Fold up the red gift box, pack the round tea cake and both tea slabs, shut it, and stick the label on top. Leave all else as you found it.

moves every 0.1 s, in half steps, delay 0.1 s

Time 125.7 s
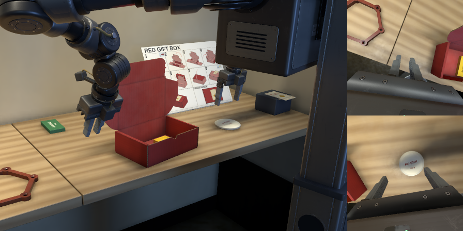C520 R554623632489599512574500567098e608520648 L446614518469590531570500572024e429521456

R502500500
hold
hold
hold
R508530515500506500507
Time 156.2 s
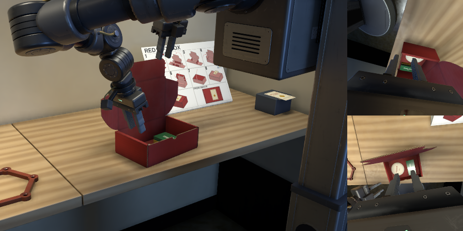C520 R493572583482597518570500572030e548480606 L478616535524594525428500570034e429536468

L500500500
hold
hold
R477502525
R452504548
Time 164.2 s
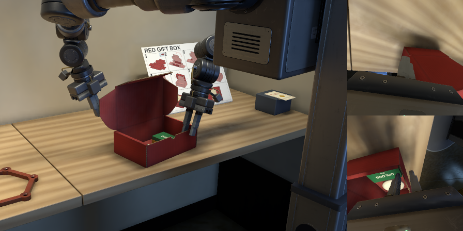C520 R516634573477594475572500431017e580544622 L445616563529595515565469570000e437523498

R500500498502500500483 L502500500
hold
R500500500500500500500
hold
hold
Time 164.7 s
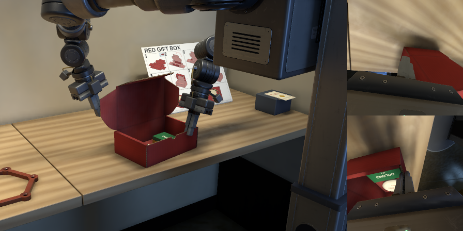C520 R516634573476594476572500431002e580544622 L445616563529595515565469570000e437523498

R500504500
R500508500 L500500498
L508502487506500503500
L517504474513498508500
L522504467525496513500e456508404
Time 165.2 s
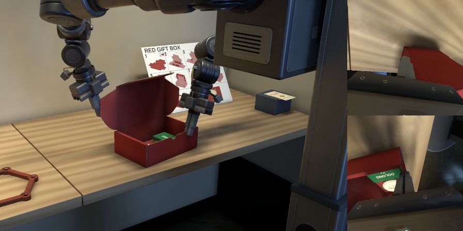C520 R516634573476594476572500431002e580544622 L447616561527595518565468569000e435523493

L526500467534496516500
R500508500 L539496477545500526500
L554492485550502537500
L567490498546506550500
L570490507539508559500
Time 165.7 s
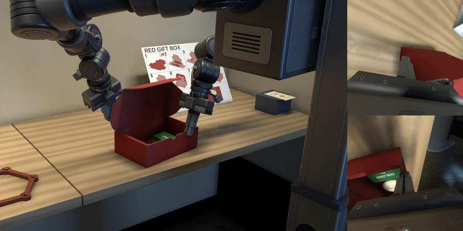C520 R516634573476594475572500431002e580545622 L456615555503587549574465557000e428529470

L564496518532508563500
L558502521529510558500
L547504526524512551500
L538508533521516545500e532570514
L527504542519520539500e534566516
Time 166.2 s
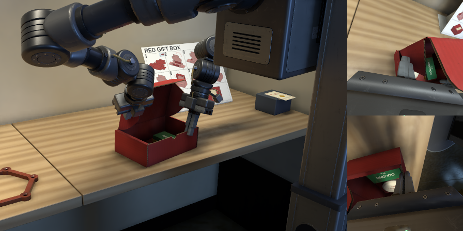C520 R516634573477594476572500431002e580544622 L469615560473567569589491544000e434544473

L521502555517528528500e529550512
L523498575510538517500e515516522
L512498580505534507500e506492529
L496502566
L487502541
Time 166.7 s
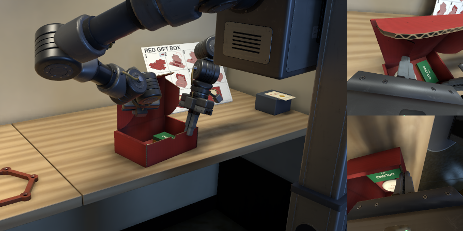C520 R516634573476594476572500430002e580544622 L472615575481559579597500523000e438548478

L490500519
hold
hold
L498500502
L501500492
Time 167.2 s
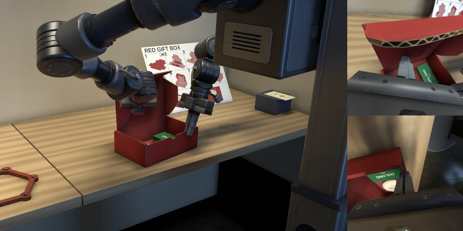C520 R516634573476594476572500430002e580544622 L471615577482559579597500523000e438548480

L518500452
R500506498500500500531 L533502411499496492500
R496504498 L534508408494480465500
R494488497 L523510428492460436500e486500450
R501446506500500500500 L516510450490446418500e486490464
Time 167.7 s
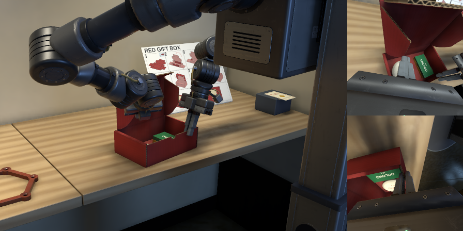C520 R516634573476594476571500430019e579545621 L476616562485564575592482534000e436550469

R510398515500500500528 L514510455487442410500e486484468
R507372509 L516508456488440408500e486484468
R493366495500500500514 L514508455486440407500
R478366485 L507510459486440407500
R468366484498500498524e459404503 L498510467483440409500
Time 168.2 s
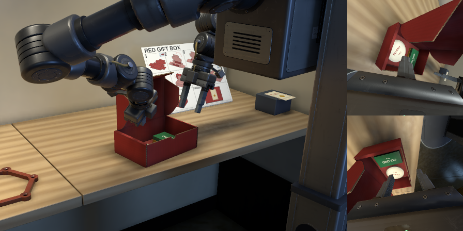C520 R515606573475594476571501430060e578527627 L479618552504576565532437571000e433547460

R457370489e454400496 L489514472472434418500
R448376495500500498530 L479516477459432428500
R434394508502500498500 L472520484448430433500
R423422522505500495510 L465522490444432436500
R408472543512500487500 L464524495445434439500
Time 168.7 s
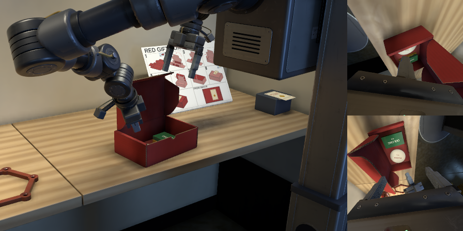C520 R502579574477595477571500430108e567506624 L474622547522586546454467583000e431543462

R402514556516500484500e405464438 L467526504452442446500e504490547
R417550554516500484500e411486436 L479534520470462466500e512506548
R440566541513500490500 L490540531
R475586519509500493500 L501538524496498498500
R498588502 L502528512
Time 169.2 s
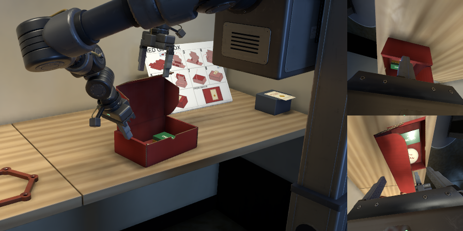C520 R484589584488598487571499430108e549505611 L470630551533588534428500570000e434544472

R507562495 L502522502
R507528493 L500522498
R516508484
R530506470
R543510459
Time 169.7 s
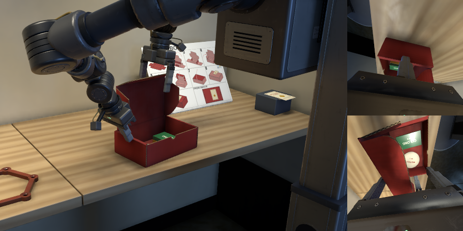C520 R488597580488599488571500430108e549511612 L470631551534587535429500570000e434546472

R550516452
R555524449e513518510
R553530448
R548540452
R541542461498500500475
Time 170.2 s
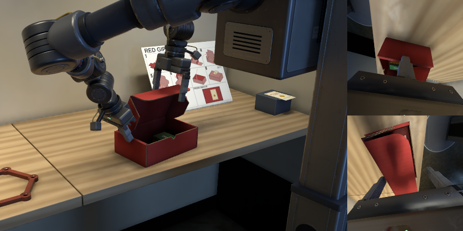C520 R501603568488599488571501430108e552516614 L470631551534587535429500570000e434546472

R523536479
R505528495498500498461
R493522505 L498522498496500503500
R491520507
hold
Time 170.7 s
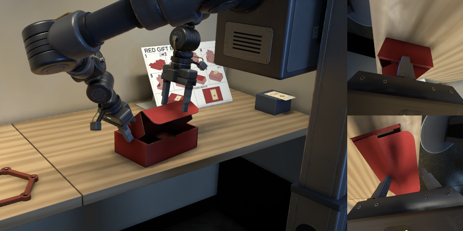C520 R503609565488599488571500430069e553521613 L470631551534587535429500570000e434546472

hold
hold
R495518505514500516500
R491532509528500530500
R488542513532500532500
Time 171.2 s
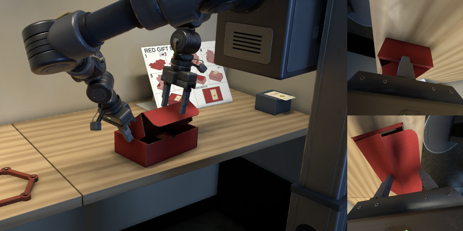C520 R503612566479598496571513430069e553524613 L470631551534587535429500570000e434546472

R482544518525500525500e494532485
R475546523514500514500
R472546527
R477538525498500500500
R483530520
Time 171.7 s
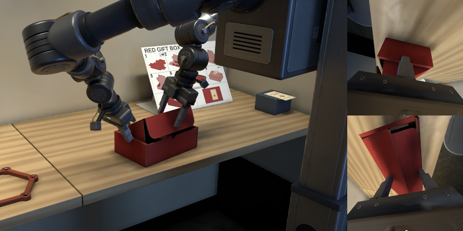C520 R498622570468594507568529433070e553530611 L470631551534587535429500570000e434546472

R493522509500500502500
R500518500
R516510484490500487500
R530506470472500470500
R539512461466500465500
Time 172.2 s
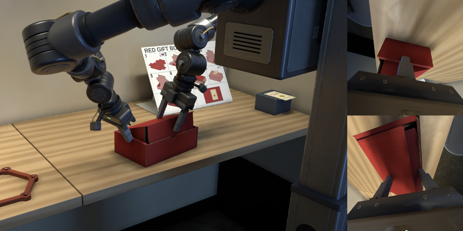C520 R500624568474597501570519431070e554532611 L470631551534587535429500570000e434546472

R539522461470500470500
R528528471482500482500e499516494
R514528486
R504522497
R500516500
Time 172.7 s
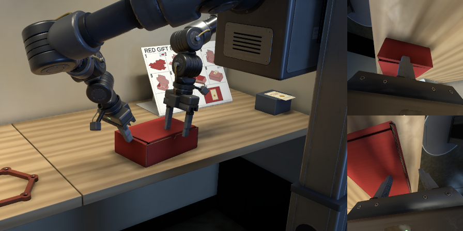C520 R506629562488599488571501430070e554536610 L470631551534587535429500570000e434546472

R498510502
hold
hold
hold
R503480508 L495500491
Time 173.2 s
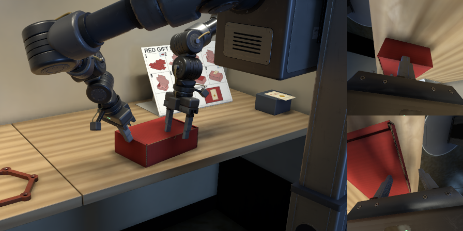C520 R506630562488599488571500430070e554536610 L470631551534587535429500570000e434546472

R510458515 L490476485
R517430522 L480444479
R523422529502498502473 L470416480
R507444555513494508500 L444412495
R487480583524490515464e518464520 L425422517
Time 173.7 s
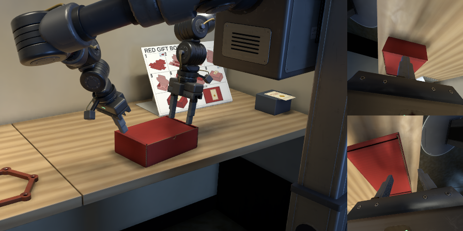C520 R509617569486599490572504431051e559527617 L464618548533588534429500570000e430537467

R471506601532486520500 L436452524
R466512609533486522500
R466510607535486523500 L496498503
R471506599533486522500
R482502564524490517500
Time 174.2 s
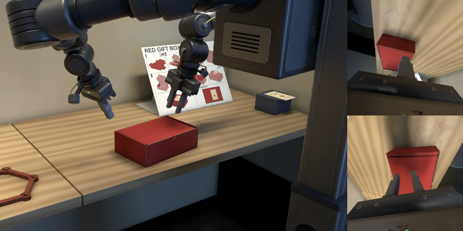C520 R502618593469594514576533445030e564524621 L456612551533588533429500570000e429532469

hold
hold
R498500500
hold
hold
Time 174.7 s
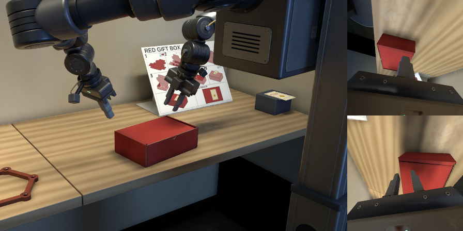C520 R501618597465592518576539448030e566525622 L456612551533588533429500570000e429532469

hold
L502502502
hold
hold
hold
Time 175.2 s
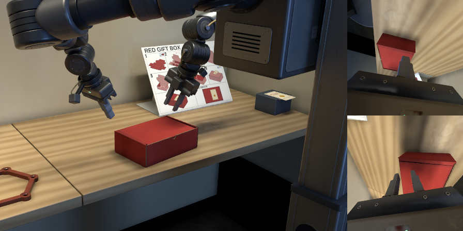C520 R501618597465592518576539448030e566525622 L456612551533588533429500570000e429533469

hold
B500500494
B501500484
B501500472
B502500461
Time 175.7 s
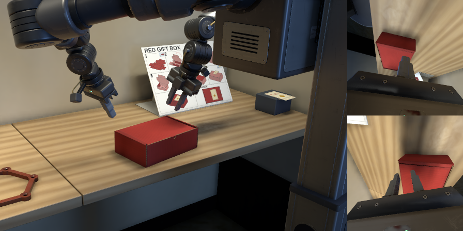C520 R505618600466592519574539445030e571525622 L458612556534588532432500573000e428533475

R504502502 L503500504 B502500451
B503500442
B503500434
R502500500500502500500 L502498500 B503500427
B503500422
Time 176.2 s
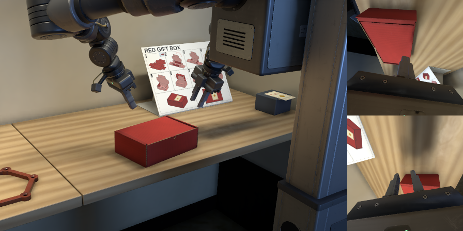C520 R531618614471592526560539430030e601525622 L476612581541588524449500586000e429533509

B503500419
R502498500 B504500416
L502500500 B504500417
B504500418
B503500423
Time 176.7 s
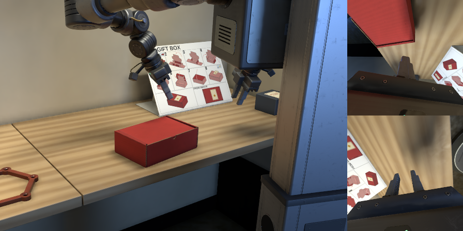C520 R570618624480592534536539415030e639525611 L508612608546588511476500597000e442533553

B503500428
B502500434
B502500442
R498500500 L498500500 B502500451
L496500499 B502500462
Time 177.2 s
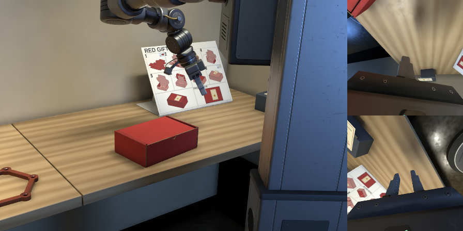C520 R601618623488592537516539409030e665525594 L537612621547588501499500600000e460533582

L496500499 B501500473
R496500499 B500500485
R494498499500498500500 L496498498
hold
hold
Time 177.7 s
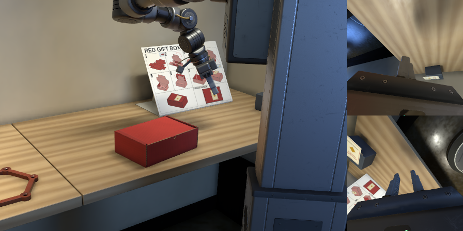C520 R608618621489592538512539409030e670525590 L543612623547588498504500600000e465532588

hold
hold
hold
hold
R524502535516494498500
